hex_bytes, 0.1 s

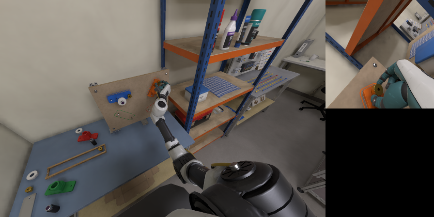R -25 362 653, -49 0 87, 86 -14 49, 12, tips 15 28 125, 16 66 125, 6 44 74, -10 40 66, -21 39 59. Base. Head -30 42. Camera 1544, 0 67 74, 100 0 0

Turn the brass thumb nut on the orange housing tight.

800800800800800800EBA8068607E78017C17E9800800800800800800800800800800800800800800
